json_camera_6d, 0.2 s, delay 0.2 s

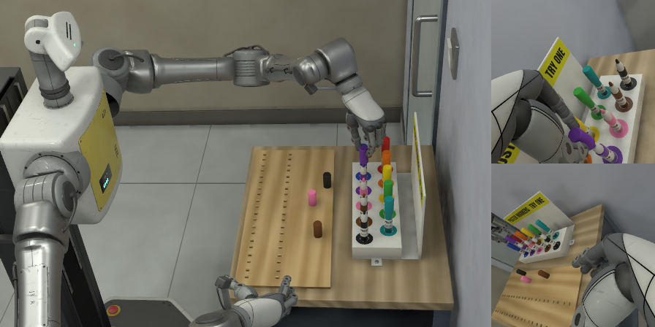R 23 233 1452, -14 -33 93, 97 16 20, 104, tips 9 -10 133, 25 112 135, 6 113 135, -11 113 131. L 284 -34 1749, 11 78 62, -61 -44 66, 9, tips 15 -32 135, 17 -66 135, 7 -47 77, -10 -43 68. Base. Camera 1269, -10 -77 -63
{"right": {"position": [0.023, 0.233, 1.452], "rotation": [0.212, -0.933, -0.292, 0.967, 0.156, 0.204], "gripper": 0.104, "thumb": [0.009, -0.010, 0.133], "index": [0.025, 0.112, 0.135], "middle": [0.006, 0.113, 0.135], "ring": [-0.011, 0.113, 0.131]}, "left": {"position": [0.284, -0.034, 1.749], "rotation": [-0.784, 0.447, -0.430, -0.612, -0.439, 0.658], "gripper": 0.009, "thumb": [0.015, -0.032, 0.135], "index": [0.017, -0.066, 0.135], "middle": [0.007, -0.047, 0.077], "ring": [-0.010, -0.043, 0.068]}, "base": [0.000, 0.000, 0.000]}

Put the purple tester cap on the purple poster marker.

{"right": {"position": [0.023, 0.233, 1.453], "rotation": [0.212, -0.933, -0.292, 0.967, 0.156, 0.204], "gripper": 0.104, "thumb": [0.009, -0.010, 0.133], "index": [0.025, 0.112, 0.135], "middle": [0.007, 0.113, 0.135], "ring": [-0.011, 0.113, 0.131]}, "left": {"position": [0.286, -0.021, 1.757], "rotation": [-0.783, 0.453, -0.426, -0.614, -0.454, 0.646], "gripper": 0.008, "thumb": [0.015, -0.032, 0.135], "index": [0.017, -0.066, 0.135], "middle": [0.007, -0.047, 0.077], "ring": [-0.010, -0.043, 0.069]}, "base": [0.000, 0.000, 0.000]}
